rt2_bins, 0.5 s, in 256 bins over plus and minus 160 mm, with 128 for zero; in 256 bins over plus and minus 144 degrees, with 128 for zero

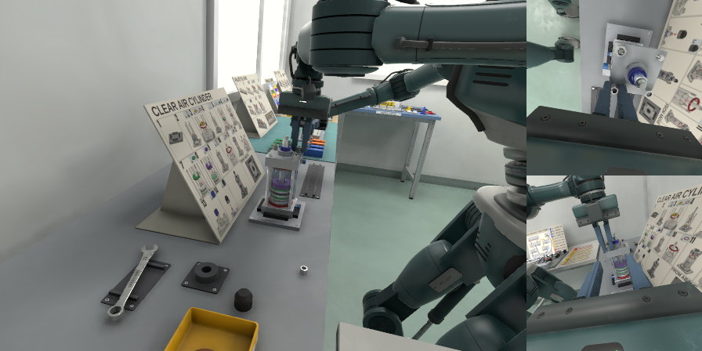R 424 -256 967, 12 99 -1, 99 -12 0, 40. L 418 -91 950, 1 0 -100, 99 -12 1, 12. Base. Camera 376 608 1143, 16 -92 -37, -98 -20 7

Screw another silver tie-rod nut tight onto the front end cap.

0 128 128 128 128 128 128 161 128 128 128 128 129 72 255 128 128 128
